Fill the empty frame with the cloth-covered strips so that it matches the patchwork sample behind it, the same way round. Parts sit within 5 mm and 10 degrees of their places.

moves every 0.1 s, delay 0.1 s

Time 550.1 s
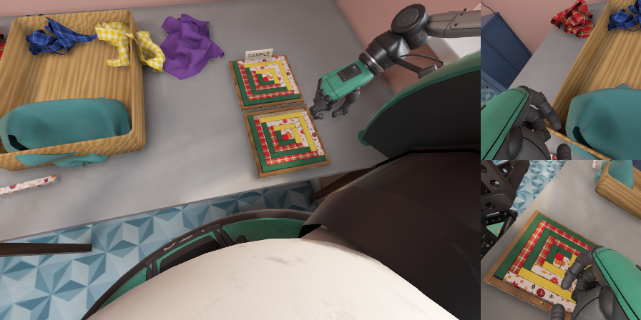C567 R562603327508599485402505482009t517530607i517565608m506543574r490540566l479539559e615509282 L391584292508599514592499460009t518471607i518436608m507457574r490459566l479461560e378536195 E473561

R517503517504501497500 L470548482504458500500e502516512
R509501509 L476553486503466500500e503519513
L484554490502475500500e504521512
R501499500501500500500 L491544494501486501500
R500500500 L496532497501494501500
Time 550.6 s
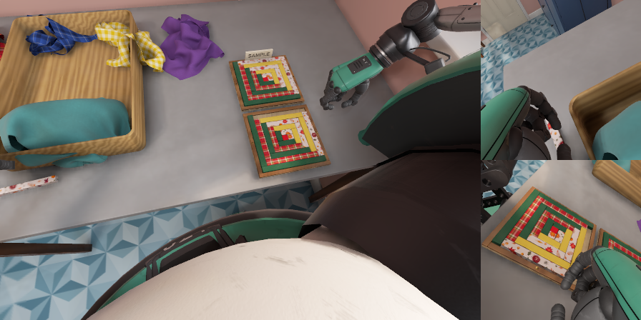C567 R570604334511599490402509485009t517530607i517565608m506543574r490540566l479539559e615510283 L377607285497597522597497524009t518471607i518436608m507457574r490459566l479461560e379544200 E473561

L499517498500498500500
hold
hold
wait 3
L499499501
hold
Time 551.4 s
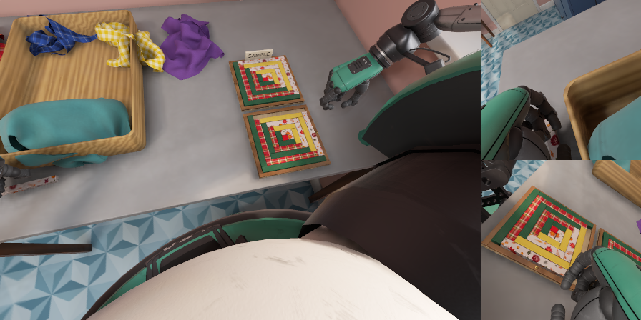C567 R570604335511599491402509485009t517530607i517565608m506543574r490540566l479539559e615510282 L376616284495597522596498530009t518471607i518436608m507457574r490459566l479461560e380548201 E473561

hold
hold
L501505500501504501500
L501509501501508501500
L501511500
